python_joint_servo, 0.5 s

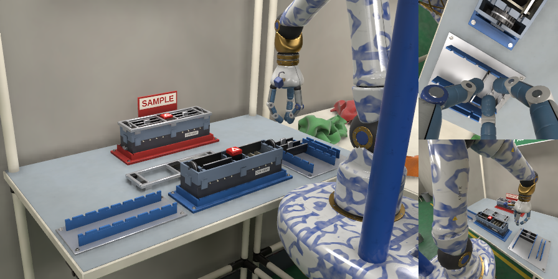R joints 0 11 -17 115 3 59 -18, 406 -99 142, -8 2 -100, 100 -1 -8, 14, tips 0 -15 146, 13 8 147, -13 8 147. Torso joints 526. Base. Camera -449 839 563, 73 -57 -37, -61 -79 2
arm.servo_j([-0.001, 0.185, -0.304, 2.013, 0.054, 1.033, -0.316])
arm.gripper.move(0.014)
arm.move_thumb(0.000, -0.015, 0.146)
arm.move_index(0.013, 0.008, 0.147)
arm.move_middle(-0.013, 0.008, 0.147)
torso.move(0.526)
base.move(0.000, 0.000, 0.000)

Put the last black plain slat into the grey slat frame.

arm.servo_j([0.136, 0.294, -0.335, 2.033, 0.127, 0.840, -0.530])
arm.move_middle(-0.013, 0.009, 0.147)
